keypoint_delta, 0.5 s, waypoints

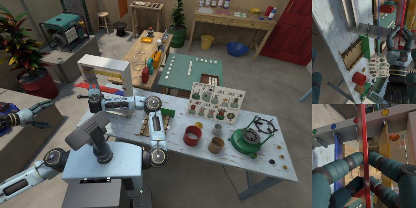R -378 690 754, -35 29 89, 13 -93 35, 0, tips 19 -6 130, 19 9 130, -19 9 130, -19 -7 130. L -542 661 518, 50 55 67, 25 -83 49, 112, tips 19 66 131, 19 -66 131, -19 -66 131, -19 66 131. Base. Camera 1098, 2 73 68, 100 -3 0

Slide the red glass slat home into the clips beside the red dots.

R523556588502493503503483504t500518490i500468478m500469478r500530479 L500500500 B500500500
